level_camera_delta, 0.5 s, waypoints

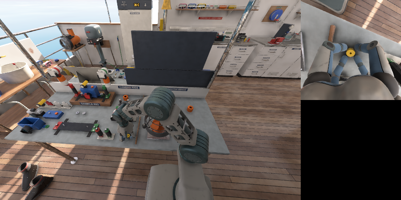R -167 715 344, 0 100 0, -88 0 47, 36, tips 0 -28 158, 28 0 158, 0 27 157, -27 0 157. Base. Head 9 45. Camera 737, 0 71 71, 100 0 0

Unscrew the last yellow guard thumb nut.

R501473500t500500500i500500500m500501500r500500500 B500500501
